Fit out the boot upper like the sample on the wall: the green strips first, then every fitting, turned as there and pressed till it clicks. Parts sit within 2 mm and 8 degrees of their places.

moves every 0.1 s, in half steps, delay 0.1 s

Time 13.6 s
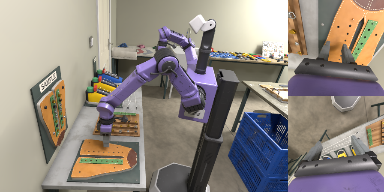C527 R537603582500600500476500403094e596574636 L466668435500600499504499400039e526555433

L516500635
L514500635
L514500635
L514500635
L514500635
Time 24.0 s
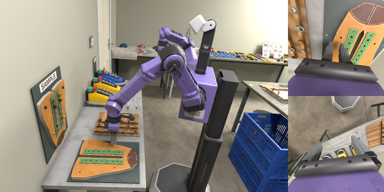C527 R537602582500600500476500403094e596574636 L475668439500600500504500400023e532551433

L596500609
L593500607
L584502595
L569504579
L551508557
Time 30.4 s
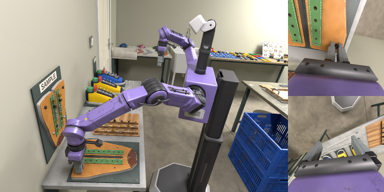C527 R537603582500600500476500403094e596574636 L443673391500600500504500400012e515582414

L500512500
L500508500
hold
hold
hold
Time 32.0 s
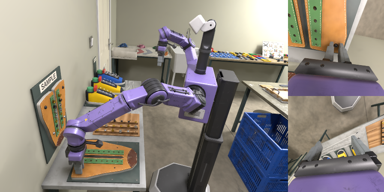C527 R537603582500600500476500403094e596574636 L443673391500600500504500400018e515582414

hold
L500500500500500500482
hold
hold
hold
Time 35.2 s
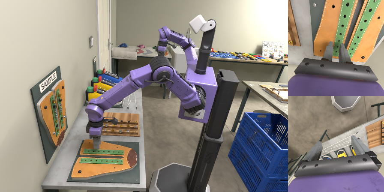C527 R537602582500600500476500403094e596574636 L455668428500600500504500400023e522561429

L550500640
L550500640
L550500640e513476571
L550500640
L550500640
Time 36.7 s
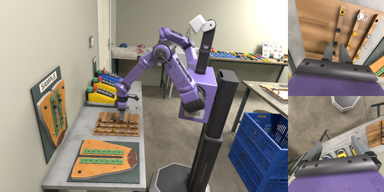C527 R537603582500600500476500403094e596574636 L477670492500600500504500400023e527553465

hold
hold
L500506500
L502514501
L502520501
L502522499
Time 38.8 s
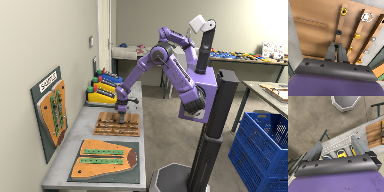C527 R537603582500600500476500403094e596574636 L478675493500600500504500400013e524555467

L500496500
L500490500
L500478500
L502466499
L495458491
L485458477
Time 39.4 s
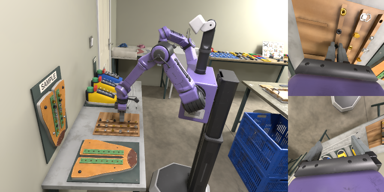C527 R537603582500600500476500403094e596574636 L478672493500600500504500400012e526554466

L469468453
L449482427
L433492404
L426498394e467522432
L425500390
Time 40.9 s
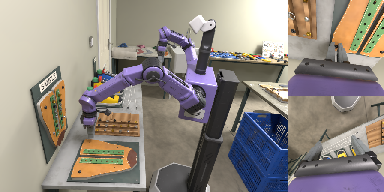C527 R537602582500600500476500403094e596574636 L442667441501600500504500400012e513568436

L495516495
L498512499
L500508500
hold
hold
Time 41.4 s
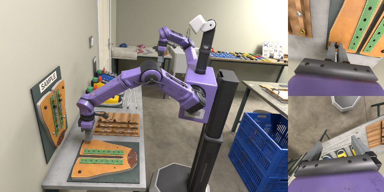C527 R537603582500600500476500403094e596574636 L441670439500600500504500400012e512570436

hold
L500508500
L500514500
L502520499
L500518500
L502518499
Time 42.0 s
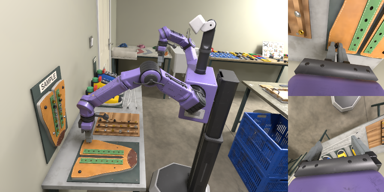C527 R537603582500600500476500403094e596574636 L441672439500600500504500400012e511571436

L500514500
L500512500
L500508500
L500506500
hold
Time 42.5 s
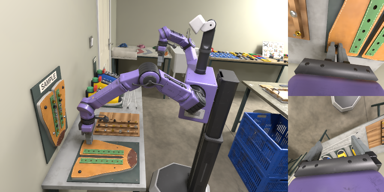C527 R537603582500600500476500403094e596574636 L441675439500600500504500400012e510573436

hold
hold
L500500500500500500510
L500500500500500500506
hold
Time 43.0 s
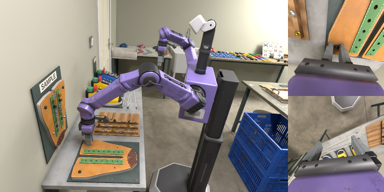C527 R537603582500600500476500403094e596574636 L441675439500600500504500400021e510573436

hold
L500494500
L500484500
L500482500
L500486500
hold
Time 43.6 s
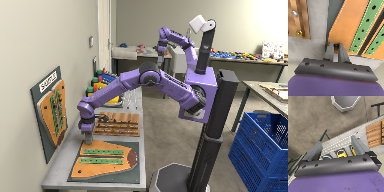C527 R537603582500600500476500403094e596574636 L441673439500600500504500400018e511572436

hold
hold
L500500500500500500482
hold
hold
hold
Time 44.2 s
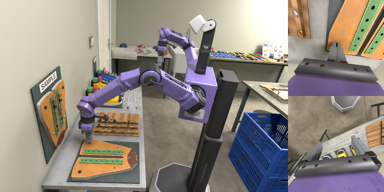C527 R537603582500600500476500403094e596574636 L441673439500600500504500400000e511571436

L500506500
L500514500
L500522500
L500526500
L502530499
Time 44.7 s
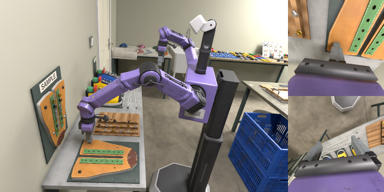C527 R538602582500600500476500403094e596574636 L441673439500600500504500400000e511572436

hold
L500522500
L502510499
L502504499
hold
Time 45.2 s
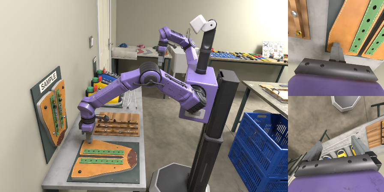C527 R538603582500600500476500403094e596574636 L441674439499600500504500400000e510572436

hold
hold
L500496500
L502488501
L508474508
L520462520500500500526
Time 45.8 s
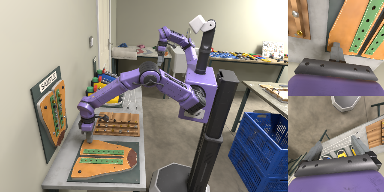C527 R537603582500600500476500403094e596574636 L441673439500600500504500400000e511572436

L541466543e529456509
L561478564
L576490581
L584498587
L584500587
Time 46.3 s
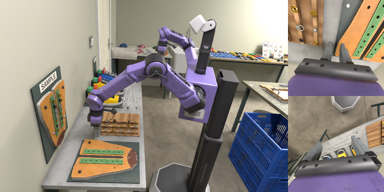C527 R537602582500600500476500403094e596574636 L451668450500600500504500400026e517563439

L581500584
L569500570
L554504556
L536508534
L520512520
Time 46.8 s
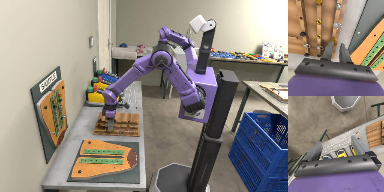C527 R537603582500600500476500403094e596574636 L466668465500600500504500400026e523555448

L508512508
L503512503
hold
hold
L500502500
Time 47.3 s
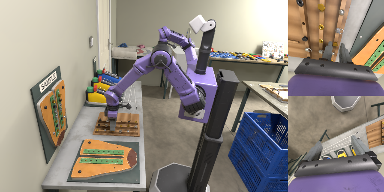C527 R537603582500600500476500403094e596574636 L467670467500600500504500400026e523555450

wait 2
L498506501
L498512501
L498516501
L498518501
L500516500
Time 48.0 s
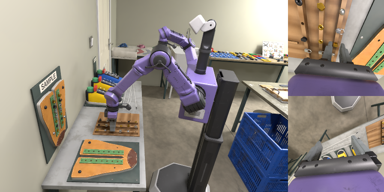C527 R537603582500600500476500403094e596574636 L467672467500600500504500400026e522556450

L500514500
hold
hold
hold
L500500500500498500474
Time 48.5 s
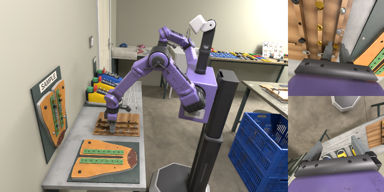C527 R537603582500600500476500403094e596574636 L467674467500600500504500400026e521557450

hold
hold
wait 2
L502494499
L502486499
L502472499
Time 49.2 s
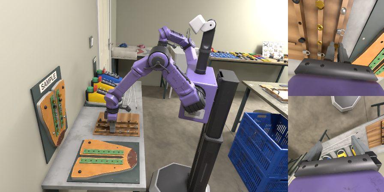C527 R537603582500600500476500403094e596574636 L467674467500600500505500400016e521557451

L499460498
L494456485
L486460464
L473474433500502500500
L464488404
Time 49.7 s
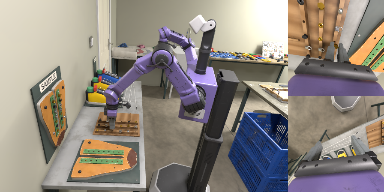C527 R537603582500600500476500403094e596574636 L466667465500600500505500400016e524554448

L457498385e489522430
L454500378
L454500378
L454500376
L454500378
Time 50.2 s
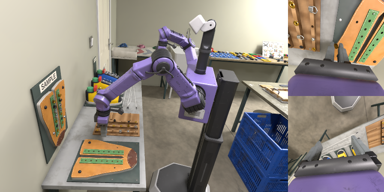C527 R537602582500600500476500403094e596574636 L458665443500600501504501400016e523558435

L454500378
L455502380
L458500385
L465502402
L473504424
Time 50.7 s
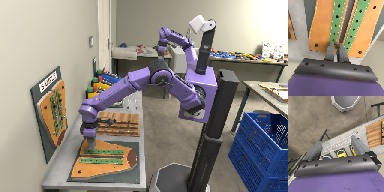C527 R537603582500600500476500403094e596574636 L449666418500600501504501400016e520566424

L481508451
L489512474
L495514489
L499512496
L500508500
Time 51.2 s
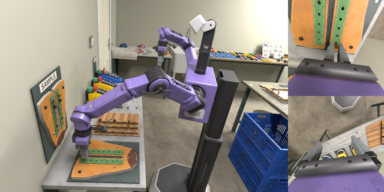C527 R537603582500600500476500403094e596574636 L445667407500600500504500400016e517572420

L500506500
hold
hold
hold
L500506500
L500512500
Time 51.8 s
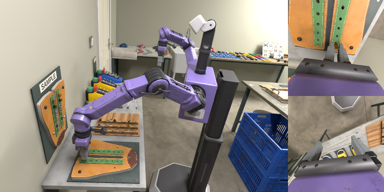C527 R537603582500600500476500403094e596574636 L445669407500600500504500400016e517573420

L498518501
L498518501
L498518501
L500516500
L500512500
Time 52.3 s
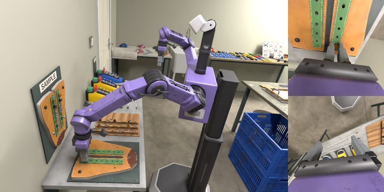C527 R537603582500600500476500403094e596574636 L444672407500600500504500400016e516575420

L500508500
hold
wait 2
L502506499
L502514499
L502522499
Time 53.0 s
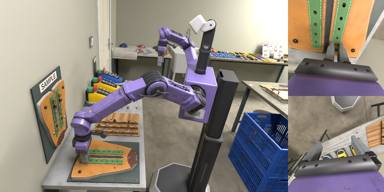C527 R537602582500600500476500403094e596574636 L444674407500600500504500400016e515575420

L502532499
hold
hold
L500514500
L502500499
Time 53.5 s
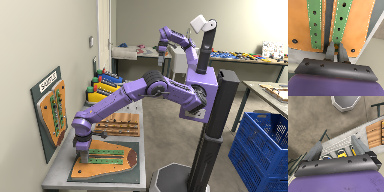C527 R538603583500600500476500403094e596574636 L444674407498600500504500400016e515576420

L502496499
hold
hold
hold
hold
L501496502500500500510
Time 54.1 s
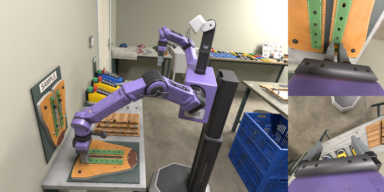C527 R537602582500600500476500403094e596574636 L444674407500600500504500400016e515575420

L501496502500500500505
Le502502493
L500494500
L500486500
L502474501500504500500
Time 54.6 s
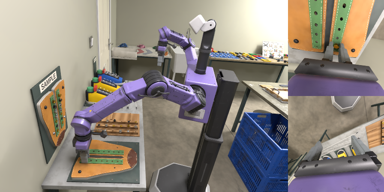C527 R537602582500600500476500403094e596574636 L444673407500600500504500400021e516575420

L507466511500514500505
L522472534500540500500
L537482558500572500500
L551492581500600500500
L559498596500618500500
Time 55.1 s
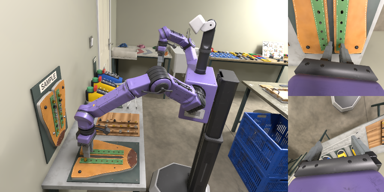C527 R537603582500600500476500403094e596574636 L448668413500600500478500402026e519571419

L563498603500626500500e537476477
L566500605500630500500e534484474
L566500605500630500500e530492473
L566500605500630500500e523498477
L566500605499630498500e515504479
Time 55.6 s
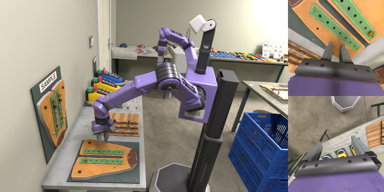C527 R537603582500600500476500403094e596574636 L461668434500600500410500457026e527565415

L566500605499630498500e509508481
L566498605500630500500e502512485
L566498606502630499500e495514489
L566500605502630499500e488516495
L566500605502630499500e482516503
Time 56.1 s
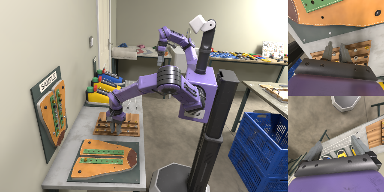C527 R537602582500600500476500403094e596574636 L475668456500600500412500548026e529566412

L563500601500628500500e476516511
L560500598500620500500e472514518
L551502581500602500500
L542504563502580499500
L528508542502552499500
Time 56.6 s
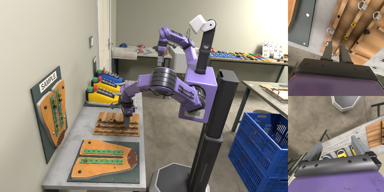C527 R537603582500600500476500403094e596574636 L487668476500600499478501598026e524569414

L515512523502528499500
L505512511502512499500
L503512503
hold
L500504500
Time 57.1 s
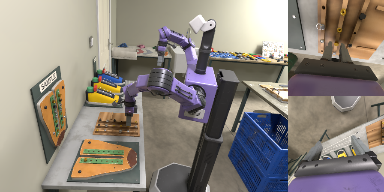C527 R537603582500600500476500403094e596574636 L489670480500600500496500600026e521570416

hold
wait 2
L500506500
L500512500
L498518501500498500500
L498518501
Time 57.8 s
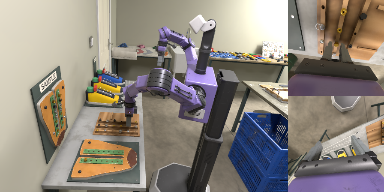C527 R537603582500600500476500403094e596574636 L489671480500600500496500600026e521571417

L498516501
L500512500
hold
L500504500500500500474
hold
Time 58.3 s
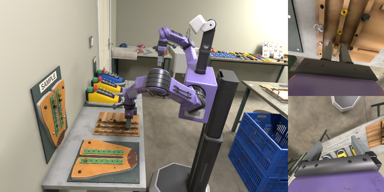C527 R537603582500600500476500403094e596574636 L489674480500600500495500600026e519572418

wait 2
L500500500
L500494500
L500486500
L500472500
L499460498500496500500
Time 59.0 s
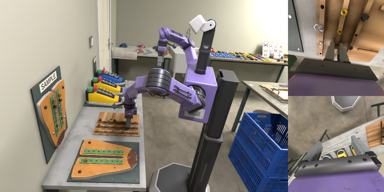C527 R537603582500600500476500403094e596574636 L489673480500600500495500600016e519572418

L492456488500482500500
L481462474500460500500e524486483
L462474452500426500500e525486485
L447486434499394498500e522484490
L435496420499374498500e520482497
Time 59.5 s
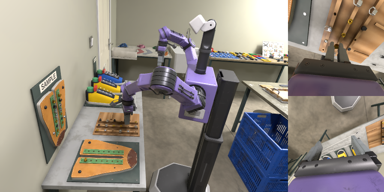C527 R537603582500600500476500403094e596574636 L485666475500600501468499595016e524569415

L431500415498366501500e516480504
L430500411498364501500
L430498411498362501500
L430498411498362501500
L431498413498362501500
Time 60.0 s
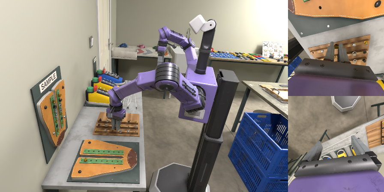C527 R537603582500600500476500403094e596574636 L471666458501600501404500528016e527565415

L431500413498362501500e487490530
L431500413500362500500e481498528
L430500411500362500500e475504530
L430500411500362500500e470508533
L431500415498366501500e468514534
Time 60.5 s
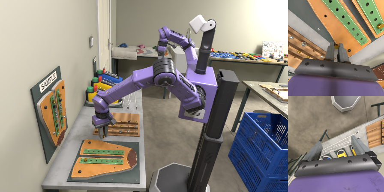C527 R537602582500600500476500403094e596574636 L457666439501600501424501434016e524563421

L435498420498372501500
L444500432498392501500
L457502447499414502500
L472508466501444502500
L485512481501468502500
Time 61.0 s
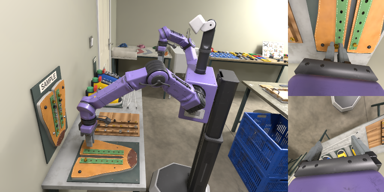C527 R537603582500600500476500403094e596574636 L445666425500600500495500400016e517567427

L494514491
L499514496
hold
hold
L500502500
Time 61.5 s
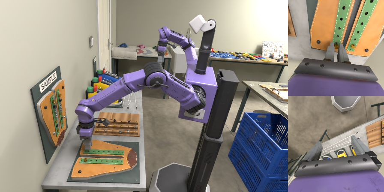C527 R537603582500600500476500403094e596574636 L444668423500600500504500400016e515569428

hold
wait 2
L501506502
L501514502
L501518502
L500518500
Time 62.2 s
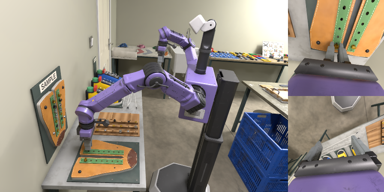C527 R537603582500600500476500403094e596574636 L444670423500600500504500400016e515570428

L500516500
L500516500
L500512500
L500510500
hold
